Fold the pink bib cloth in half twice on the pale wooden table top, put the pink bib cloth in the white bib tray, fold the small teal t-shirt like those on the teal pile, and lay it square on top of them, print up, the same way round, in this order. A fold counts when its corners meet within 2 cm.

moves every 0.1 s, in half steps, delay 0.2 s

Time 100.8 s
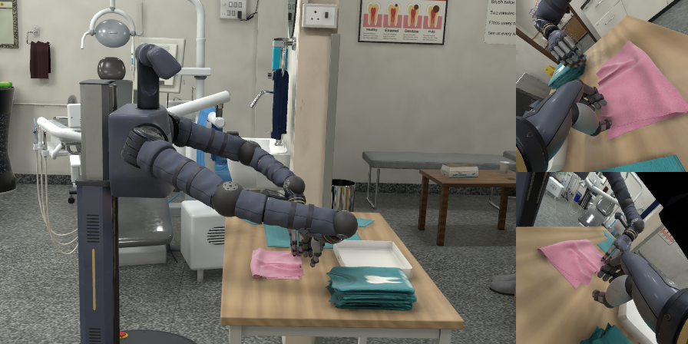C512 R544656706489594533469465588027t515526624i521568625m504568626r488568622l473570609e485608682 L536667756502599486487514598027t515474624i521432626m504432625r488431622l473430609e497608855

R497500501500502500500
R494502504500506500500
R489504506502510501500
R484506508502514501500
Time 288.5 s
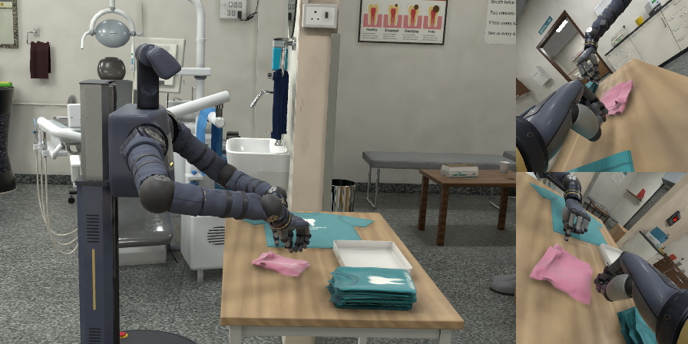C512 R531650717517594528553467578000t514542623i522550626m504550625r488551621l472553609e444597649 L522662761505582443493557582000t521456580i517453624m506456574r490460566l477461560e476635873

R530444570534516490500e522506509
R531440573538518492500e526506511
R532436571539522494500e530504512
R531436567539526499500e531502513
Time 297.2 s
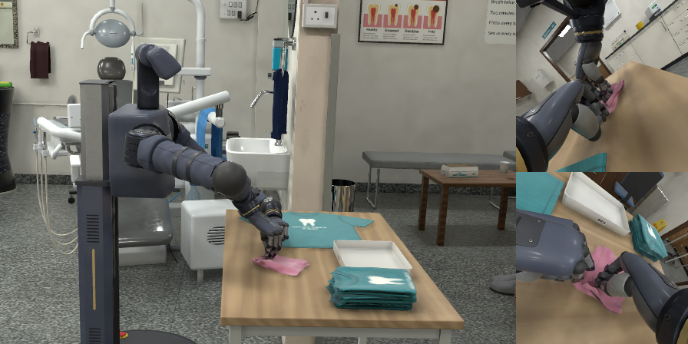C512 R516667745500600501594500465000t516547624i521553626m507548625r487546622l472549610e485593677 L518669758505579439494561579000t521456580i518458622m506456574r490460566l477461560e471641871

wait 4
R500498500
hold
R499496502
R499496502
R501496503
R503496503
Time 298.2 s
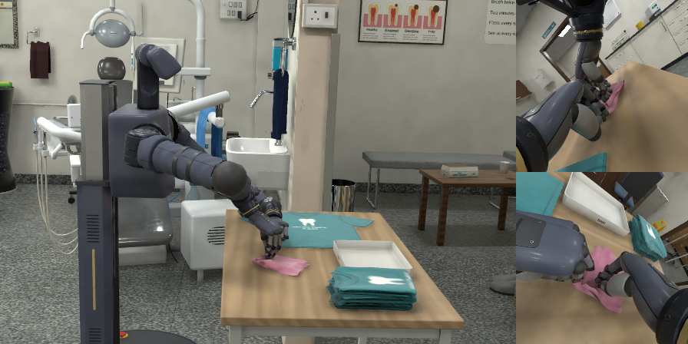C512 R516666745500600501594500465000t516547624i521554626m507548625r487546622l472549610e485593677 L518669758505579439494561579000t521456580i518458622m506456574r490460566l477461560e471641871

R504498506
R503498508
R503500508
R503500508
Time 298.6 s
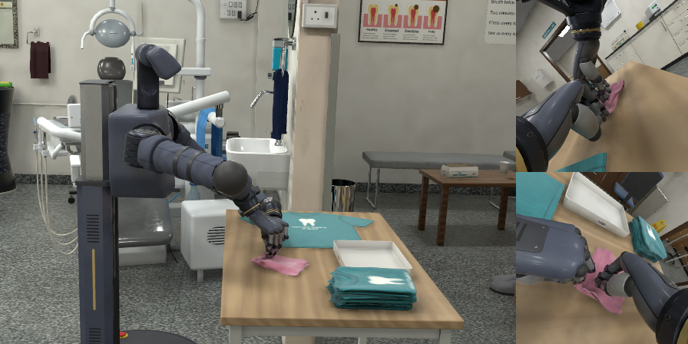C512 R516666746500600500594500465000t516547624i521554626m507548625r487546622l472549610e486593678 L518669758505579439494561579000t521456580i518458622m506456574r490460566l477461560e471641871

hold
R501498503
R501500503
hold
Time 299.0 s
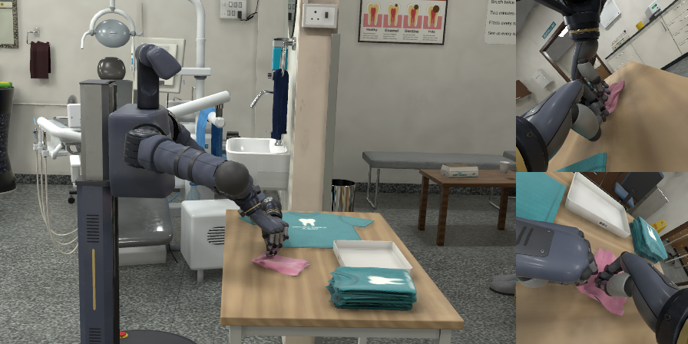C512 R517666747500600500594500465000t516547624i521554626m507548625r487546622l472549610e487593679 L518669758505579439494561579000t521456580i518458622m506456574r490460566l477461560e471641871

hold
hold
R499496497
R497494497
R495492496
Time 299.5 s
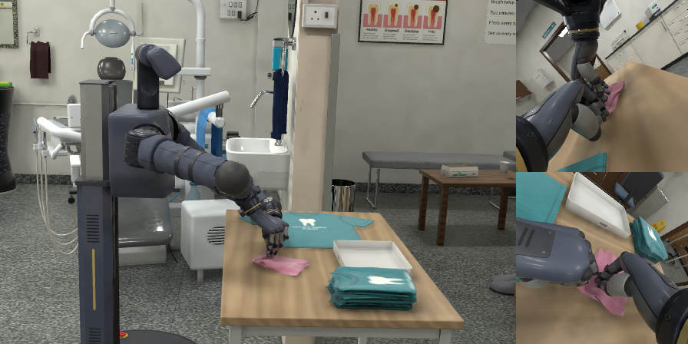C512 R517665747500600501594500465000t516547624i521554626m507548625r487546622l472549610e487593679 L518669758505579439494561579000t521456580i518458622m506456574r490460566l477461560e471641871

R494492493
R491494490
R490498487
R489502485
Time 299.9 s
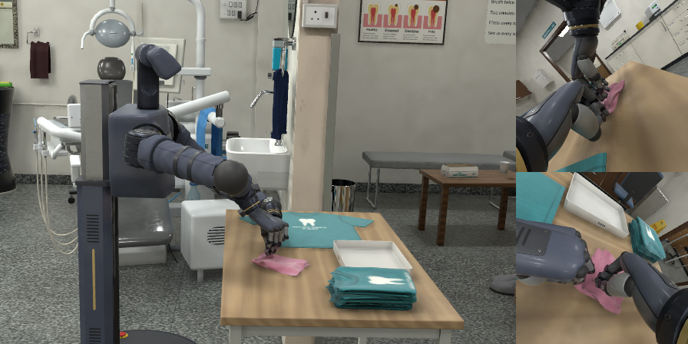C512 R515664746500600501594500465000t516547624i521554626m507548625r487546622l472549610e485592677 L518669758505579439494561579000t521456580i518458622m506456574r490460566l477461560e471641871

R488502487t500509496i499490496m497499498r500503500l500501500
R491504490t500507496i499492497m497500499r500504500l500504500 Li500502499
R496508494t499504497i500493498m497501500r500504500
R498512499i500494498
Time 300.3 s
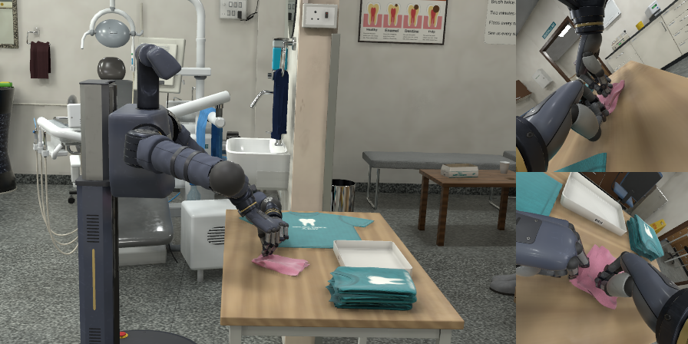C512 R513664743500600501594500465000t515546624i521553626m505549625r487549622l473550609e483592675 L518669758505579439494561579000t521456580i518458622m506456574r490460566l477461560e471641871

R500512500t501514494i499489496m500495499r500497500l500497500
R500512500t503527487i497483492m500492496e503500503
R500510500t505533482i497480490m501490495
hold
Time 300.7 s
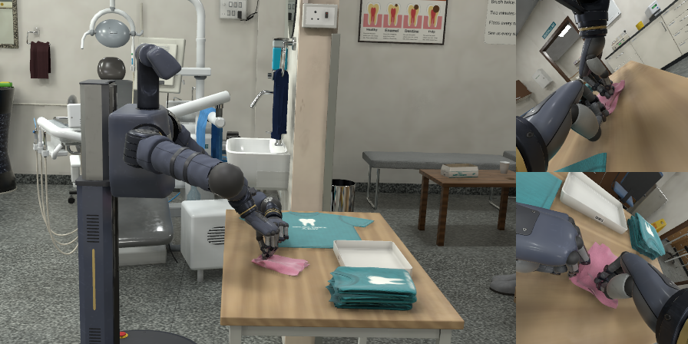C512 R513667743500600501594500465000t514548623i523551626m503548625r487548622l472550610e483593675 L518669758505579439494561579000t521456580i518458622m506456574r490460566l477461560e471641871

Rt505521488i495487493
Ri498486493
Ri498486493
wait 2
R499500502
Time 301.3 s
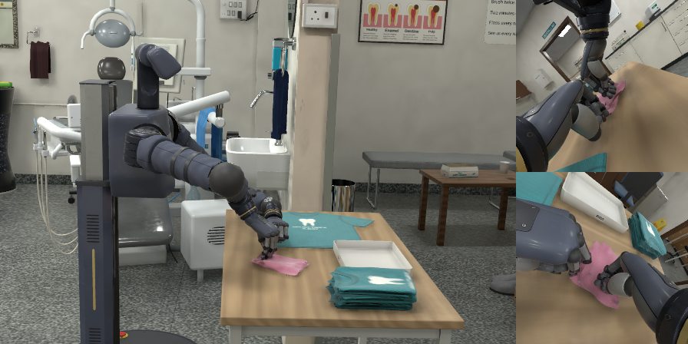C512 R513668743500600501594500465000t513560618i521547624m503544623r487547622l473549609e483593675 L518669758505579439494561579000t521456580i518458622m506456574r490460566l477461560e471641871

R501500503
R501500503
R502500505
R502500505
R502500505
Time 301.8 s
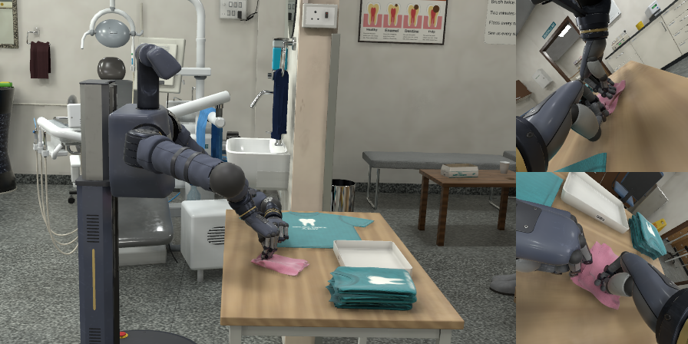C512 R513668744500600501594500465000t513560618i521547624m503544623r487547622l473549609e484593676 L518669758505579439494561579000t521456580i518458622m506456574r490460566l477461560e471641871

R501500507
R503500508
R503500508
R502500505
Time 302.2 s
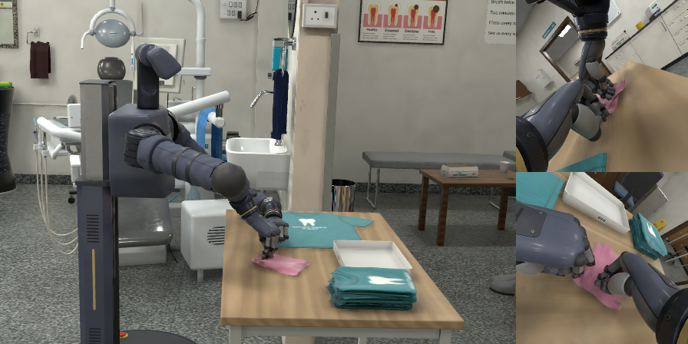C512 R514668745500600501594500465000t513560618i521547624m503544623r487547622l473549609e485594677 L518669758505579439494561579000t521456580i518458622m506456574r490460566l477461560e471641871

R502500505
R502500505
hold
R501500503
